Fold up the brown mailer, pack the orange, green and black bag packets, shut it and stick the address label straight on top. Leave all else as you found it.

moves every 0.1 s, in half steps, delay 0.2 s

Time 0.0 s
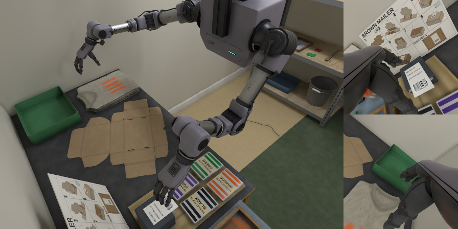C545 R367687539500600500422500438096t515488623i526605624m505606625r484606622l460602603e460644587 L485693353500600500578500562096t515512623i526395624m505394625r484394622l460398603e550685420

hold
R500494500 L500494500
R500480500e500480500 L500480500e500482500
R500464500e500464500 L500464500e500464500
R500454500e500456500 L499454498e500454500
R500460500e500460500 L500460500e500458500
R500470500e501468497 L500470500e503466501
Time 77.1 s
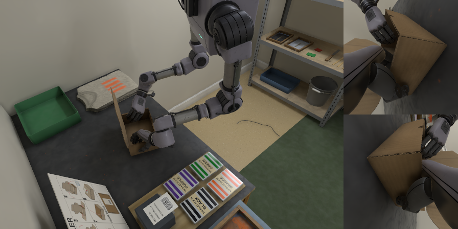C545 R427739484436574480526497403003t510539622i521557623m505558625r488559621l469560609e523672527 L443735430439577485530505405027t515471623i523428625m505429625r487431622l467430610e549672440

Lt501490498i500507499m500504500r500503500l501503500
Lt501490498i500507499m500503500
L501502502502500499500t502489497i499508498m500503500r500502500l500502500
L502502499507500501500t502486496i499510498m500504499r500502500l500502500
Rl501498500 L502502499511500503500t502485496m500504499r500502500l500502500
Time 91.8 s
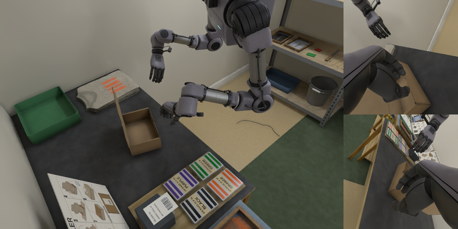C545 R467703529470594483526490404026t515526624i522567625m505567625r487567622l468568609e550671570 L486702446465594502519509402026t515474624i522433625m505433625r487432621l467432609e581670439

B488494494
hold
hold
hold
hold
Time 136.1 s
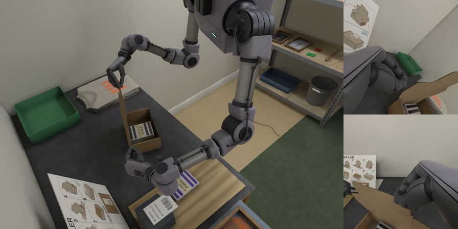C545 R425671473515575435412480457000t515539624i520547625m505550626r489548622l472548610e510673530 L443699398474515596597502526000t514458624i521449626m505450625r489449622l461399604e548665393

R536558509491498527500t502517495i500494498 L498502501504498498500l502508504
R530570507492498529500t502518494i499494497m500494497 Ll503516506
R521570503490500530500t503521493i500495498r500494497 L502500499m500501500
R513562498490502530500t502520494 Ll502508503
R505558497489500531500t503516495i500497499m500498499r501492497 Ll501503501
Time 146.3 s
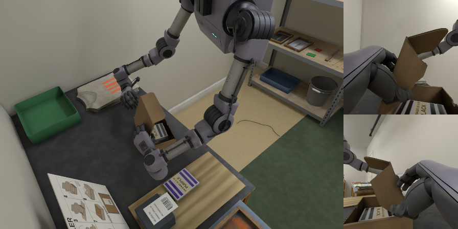C545 R439712483558545432475430433043t515518624i523575625m505576625r487576622l466576609e479663542 L456712435499545589563570466045t516481624i524417626m505426625r487429621l467429610e533668409

L503500501511494478500
L500498500511494478500t501486497i499512498m500505500r500503500l501503500
L497498499511494478500i499510498m500505500r500504500l501504500
L498498501511496478500t501492499i499511498r500505500l501504500
L500498500512496480500t501492499i499511498m500504500r500504500l501504500
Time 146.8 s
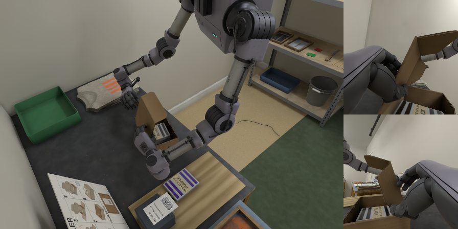C545 R439712483558545432475430433043t515518624i523576626m505576625r487576622l466576609e479663542 L456712436501538593572564473022t515468621i522432624m505431624r487430621l467429610e534668409

L497498499514494479500t500491498i499511497m500504499r500504500l501504500
L499498498511494478500t501490497i499510497r500504500l501504500
L497498499511496478500t501489497i499510498m500503500r500504500l501503500
L497498499512496480500
L497498499512494480500t502489497i499510497m500502500r500502500l500502500
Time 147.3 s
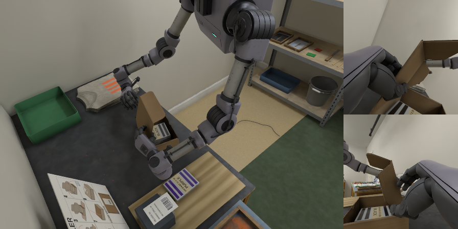C545 R439712483558545432475430433043t515518624i523576626m505576625r487576622l466576609e479663542 L456711436502526596585551484014t515466622i522437624m505437623r488437621l468436610e536669410

L496498497508496485500t502487497i499510497m500503500r500503500l501503500
L496498497505498493500t502487496i499510497
Lt502487496i499511497m500503500r500502500
L497498499t502486496i499512496m500503500r500502500l500502500
Li499513496r500502500
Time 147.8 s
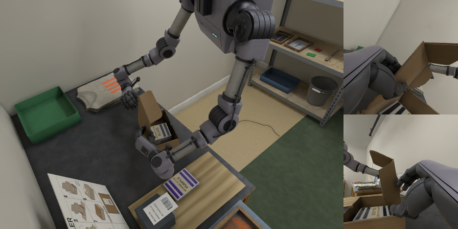C545 R439712483558545432475430433043t515518624i523576626m505576625r487576622l466576609e479663542 L455710435502517598592539491010t514464623i522438625m505441623r488441621l469440610e538669410

Ri500500499 Lt503485495m500503499r500502500l500502500
Lt503484495i499513496m500503499r500502500l500502500
Lt503483494i499514495r500502500
Lm500504499l500502500
Ri500500501
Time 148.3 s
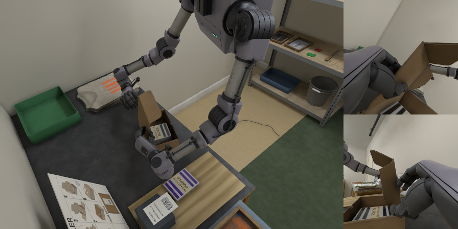C545 R439712483558545432475430433043t515518624i523576625m505576625r487576622l466576609e479663542 L455710435502517599592539492009t514464623i522439625m505443624r488444621l470443610e537669410

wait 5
L500498500
Ri500501500
hold
hold
R484494499 L501502502t504479492i499515494m500505497
R469486500501502497500 L502504504t504477491i499516494m500506497
R466480504500508487500 Lt504476491i499517494m500507497r500501500
R479480506499514476500 Li499517493
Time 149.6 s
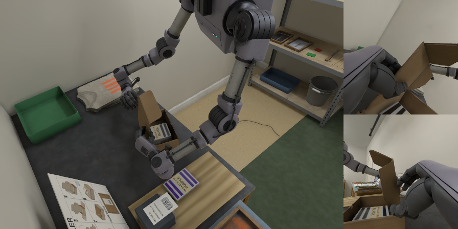C545 R438712483558545432475430433043t515518624i523576625m505576625r487576622l466576609e478663542 L455710435502517599592539492008t514464624i522440625m505443624r489445621l470444610e538669410

R493484508500516469500
R500484509499518467500 L501502502
R502484508499518467500
R504484507500518469500
R504484507498520470500
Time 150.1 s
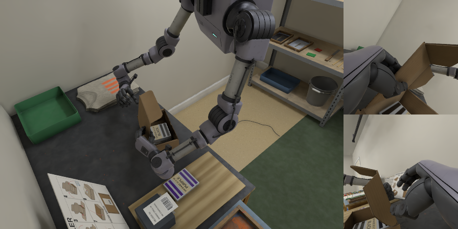C545 R433707483558534426456437436043t515518624i523576625m505576625r487576622l466576609e480663546 L455710435502517599592539492008t515464624i522440625m505443624r489446621l470444610e537669410

R505484509497520468500
R505486509499518467500
R504484507499518467500
R504484507500520469500
R504484507500520469500
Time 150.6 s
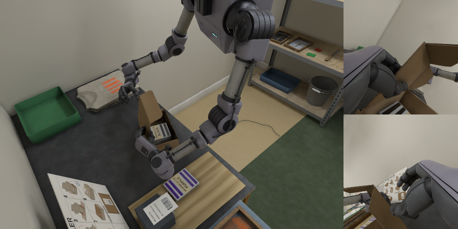C545 R434702485552516416428455447043t515518624i523576625m505576625r487576622l466576609e493667554 L455710435502517599592539492007t515464624i522440625m505443624r489446621l470444610e537669410

R504484507499520467500 Lt504477491m500508496
R507486505498516470500
R518492495501508479500
R528500484502500490500
R530504476503490496500
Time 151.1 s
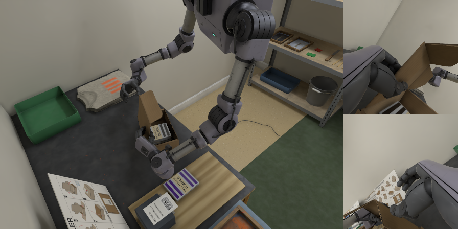C545 R434697486540502408410479461043t515518624i523576625m505576625r487576622l466576609e506668562 L455710435502517599592539492007t515464624i522440625m505443624r489446621l470444610e537669410

R529504474504484498500
R525502469504476500500
R523502466504472500500
R519500463504472500500
R518500464504476503500
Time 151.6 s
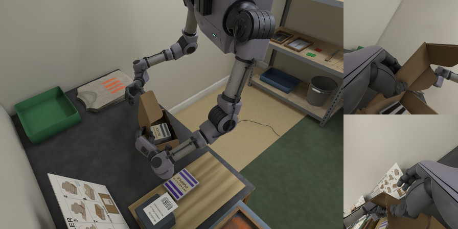C545 R441697482547502412413485454043t515518624i523576625m505576625r487576622l466576609e509669559 L455710435502517599592539492007t515464624i522440625m505443624r489446621l470444610e537669410

R510500475503486501500
Rt500501500
hold
hold
R520504503497506511500 L505504504t503476490i499517493m500509496
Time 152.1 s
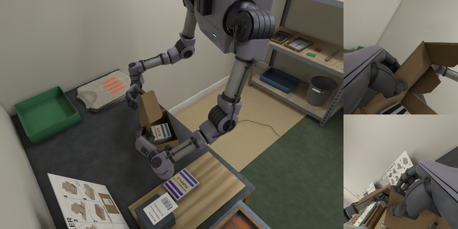C545 R446698475563505423424487437044t515517624i523576625m505576625r487576622l466576609e505671551 L455710435502517599592539492007t515464624i522441625m505443624r489446621l470444610e537669410

R537506506494512519500 L509506504t503475489i499519492m500510495r500501500l500501500
R538508508493510522500 L513508507
R525508505492504520500 L510510506i499518493
R518508504494502519500 L509510504498500505500t504474489i499517493r500504498
R521508505496502518500 L512510505497500511500
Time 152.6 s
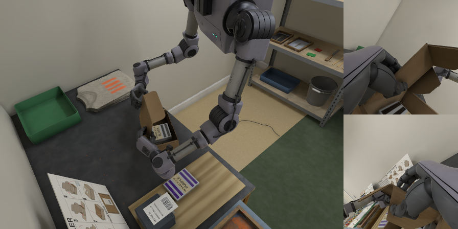C545 R451699476558509419423477441043t515518624i523576625m505576625r487576622l466576609e511671554 L457711436502517599592539492006t515464624i521442625m505443624r489446622l470445610e538669410

R521510505496500518500 L513512507496500513500
R518510504494498519500 L513512507494500514500
R515510503497496520500 L512512505493500517500
R515508503498494519500 L512514505495500516500
R510504502499496512500 L507512505496502509500
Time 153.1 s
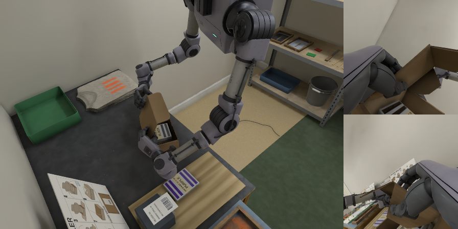C545 R456701477556515419428460443042t515518624i523576625m505576625r487576622l466576609e513671554 L458712436499519598587548491006t515464624i521442625m505443624r489446621l470445610e539669410

Rt499500500
hold
L502508504499500498500
hold
R504504503498498505500 L505508504498500505500
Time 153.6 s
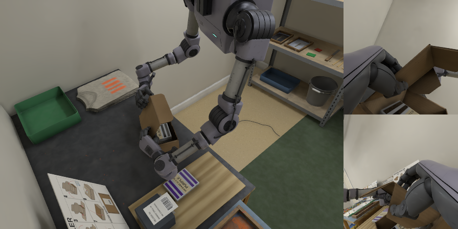C545 R458703477557519420433454441043t515518624i523576625m505576625r487576622l466576609e513671554 L460713437498522598583555489006t515464624i521442625m505443624r489446621l470445610e538669410

R507508505499496512500 L509508504497500511500
R512510505500494518500 L510510506495500516500
R515512503499494521500t500500501 L512512505493500517500
R514512502499494521500 L512514505494500519500
R514514502500492522500 L510516506494502519500t503475489i499516493m500511494r500503499
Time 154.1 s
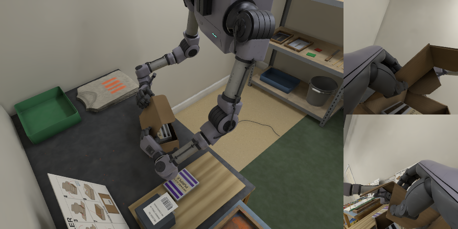C545 R459704478558523422439449440043t515517624i523576625m505576625r487576622l466576609e512671554 L461713437496523597578561489006t515464624i521442625m505443624r489446621l470445610e538669410

R514514502500492522500t501501500 L509514504494502519500
R514514502500494522500t501502499 L507516505492500520500
R514514502500494522500 L507516505492500520500
R512514501501494520500t500503499 L506516504493500517500
R504508500502496513500 L502512504497500511500
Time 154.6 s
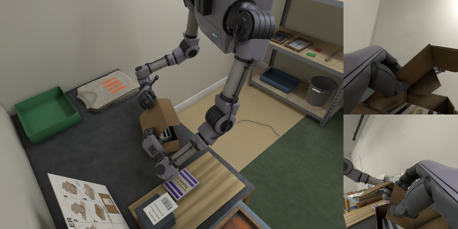C545 R463709479556536425456436437045t515516625i523576625m505576625r487576622l466576609e512671553 L463716438491527596564575485006t515463624i521442625m505443624r489446621l470445610e534668409

Lt502476490m500512494
Rt501504499
hold
R498500501t501502500i500502500m500503500r500502500l500502500
R493506504505494506500t501499500i500504500m500505500r500504500l499504500 L500508504496502497500
R486512507514488513500m500504500l499504500 L502508504495502498500
